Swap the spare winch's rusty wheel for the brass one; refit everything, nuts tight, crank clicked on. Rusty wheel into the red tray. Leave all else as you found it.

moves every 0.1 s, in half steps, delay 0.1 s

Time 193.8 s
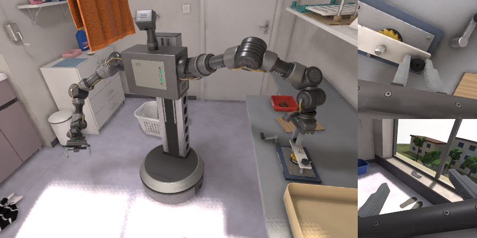C534 R340701466548507412422459454110e314647570 L619655421499600500511500599025e564561445

hold
L500500500500514500500
hold
hold
L500500500500504500510
L500500500500504500509
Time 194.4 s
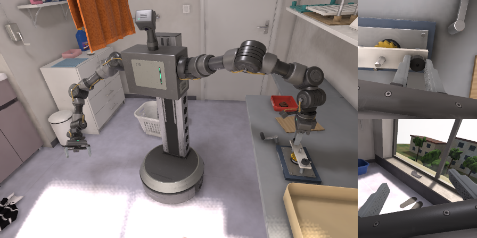C534 R339701466548507412422459454110e314647570 L619655421500600500536500593026e563564444

hold
hold
L499498502500476500500
L499498502500430500500
L500500500500392500500
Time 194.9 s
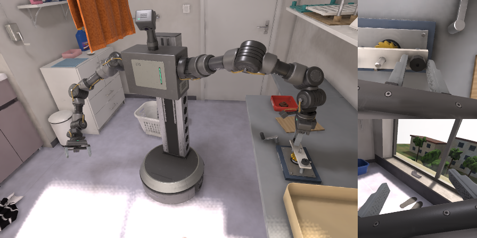C534 R339701466548507412422459454110e314647570 L619655421500600500534500594035e563564444

L500500500501374498500
L500500500501372498500
L500498500500372500500
L500498500500396500500
L501500503500442500500
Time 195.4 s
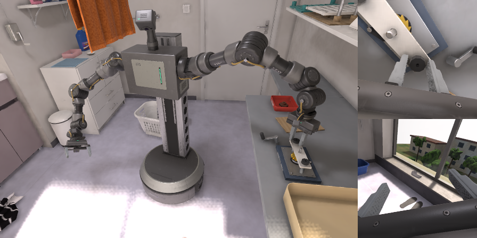C534 R339701466548507412422459454110e314647570 L619655421500600500442500582035e566557449

hold
hold
hold
L500500500500500500465
hold
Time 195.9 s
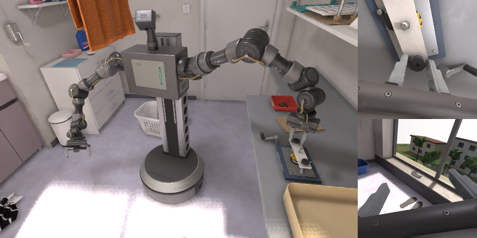C534 R339701466548507412422459454110e314647570 L619655421500600500423500564035e567555451

hold
hold
L500500500500506500500
L500500500500536500500
L500500500500568500500
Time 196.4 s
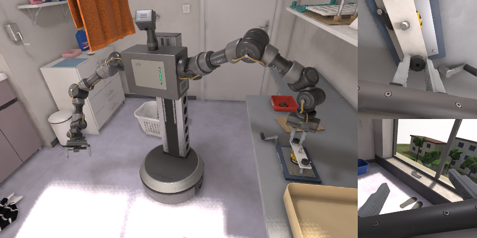C534 R339701466548507412422459454110e314647570 L619655421500600500424500565027e567555451

L500500500500592500500
L500500500500598500500
L498500499500600500500
L498500499500594500500
L499500502500566500500
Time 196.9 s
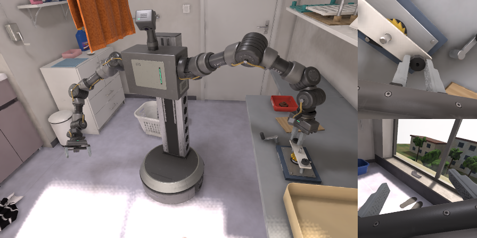C534 R339701466548507412422459454110e314647570 L619655421500600500478500597027e565559447

L500500500500532500500
hold
hold
L500500500500502500512
hold
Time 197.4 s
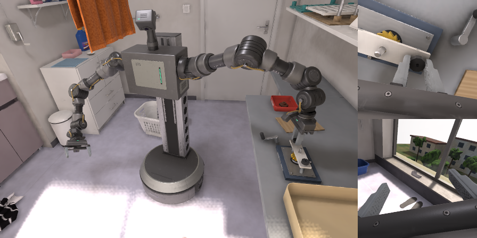C534 R339701466548507412422459454110e314647570 L619655421500600500506500600026e564560446

hold
hold
L502496501
L500484500
L499472502500494500500e492488502
L495472509497468494500
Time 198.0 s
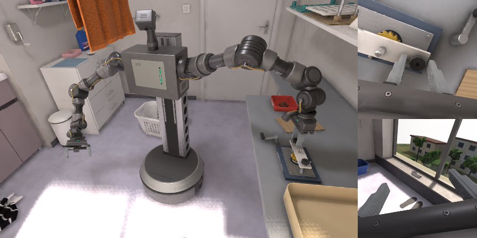C534 R339701466548507412422459454110e314647570 L619654421500600500507500600038e564560446

L492482519492438486500
L487490527487412482500
L485494533482398479500
L484498534476394480500e439458494
L484498534474394481500e445464497
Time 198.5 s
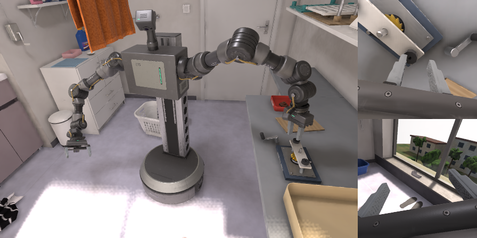C534 R339701466548507412422459454110e314647571 L617650426512599495458509590038e554552445

L485500535468396483500e466454516
L486502534465394485500e494434549
L486506534459396487500e517436561
L487510532457398488500e524452556
L489514528452400488500e541466559
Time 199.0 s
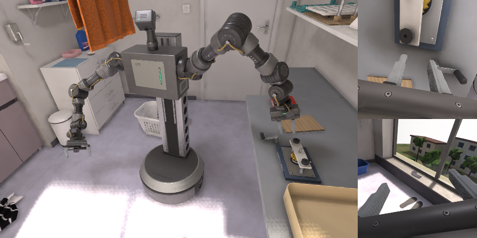C534 R339701466548507412422459454110e314647570 L614651434532594488409534523038e549539452

L489520524447402489500e568478571
L492524523443406492500e596498579
L494526524440408493500e601522566
L494528519439414494500e573536528
L494528515439420494500e536542488
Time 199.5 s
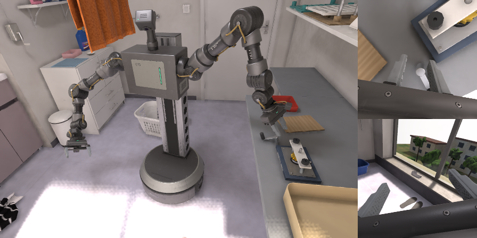C534 R339701466548507412422459454110e314647570 L612655440551584481427530438038e566536468

L496522512449436497500e508536468
L495516509461454497500
L498508508478474499500
hold
hold
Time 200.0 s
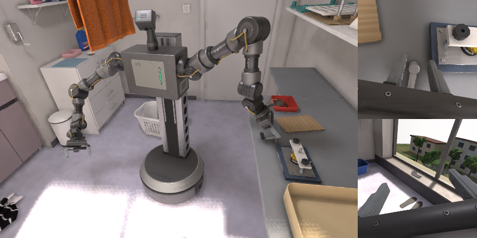C534 R339701466548507412422459454110e314647570 L610660442562575478465501406038e570544463

hold
hold
L500516500
L500532500
L502542501
L502538501
